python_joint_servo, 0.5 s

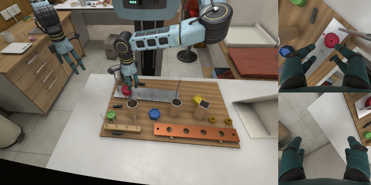R joints 72 91 -85 133 82 -81 -17, 336 -330 193, 0 0 -100, 50 87 0, 112, tips 19 -66 131, 19 66 131, -19 66 131, -19 -66 131. L joints 77 9 -104 99 -106 77 -50, 345 -48 107, 1 0 -100, -81 -59 0, 46, tips 19 32 131, 19 -31 131, -19 -31 131, -19 31 131. Torso joints 784. Base. Camera 816 97 608, -63 -14 -76, -16 99 -4
right.servo_j([1.264, 1.580, -1.479, 2.316, 1.425, -1.414, -0.303])
right.gripper.move(0.112)
right.move_thumb(0.019, -0.066, 0.131)
right.move_index(0.019, 0.066, 0.131)
right.move_middle(-0.019, 0.066, 0.131)
right.move_ring(-0.019, -0.066, 0.131)
left.servo_j([1.339, 0.151, -1.808, 1.736, -1.857, 1.347, -0.868])
left.gripper.move(0.046)
left.move_thumb(0.019, 0.032, 0.131)
left.move_index(0.019, -0.031, 0.131)
left.move_middle(-0.019, -0.031, 0.131)
left.move_ring(-0.019, 0.031, 0.131)
torso.move(0.784)
base.move(0.000, 0.000, 0.000)

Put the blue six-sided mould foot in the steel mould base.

right.servo_j([1.264, 1.581, -1.479, 2.316, 1.424, -1.413, -0.304])
left.servo_j([1.388, 0.465, -1.712, 1.746, -1.770, 1.383, -0.574])
left.gripper.move(0.047)
left.move_index(0.019, -0.033, 0.131)
left.move_middle(-0.019, -0.033, 0.131)
left.move_ring(-0.019, 0.033, 0.131)
